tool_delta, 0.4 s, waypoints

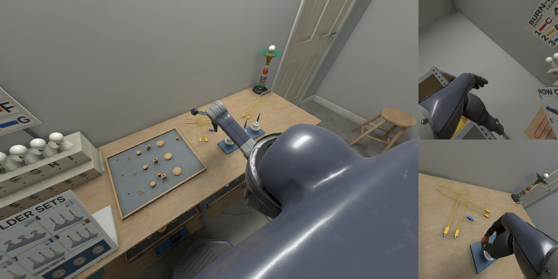R 39 565 568, 0 100 2, 22 -2 98, 1, tips 15 35 124, 16 58 125, 6 45 63, -10 42 57, -22 41 51. L -584 325 -123, -75 62 -24, 64 77 -2, 96, tips 15 12 123, 21 -106 124, 4 -106 125, -13 -107 122, -28 -104 102. Base. Head -43 49. Camera 718, 0 76 65, 100 0 0

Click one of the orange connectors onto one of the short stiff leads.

R429552455499499525499t505529487i505472486m500499500r500501499l501499500 L500500500 B500500500 E500500
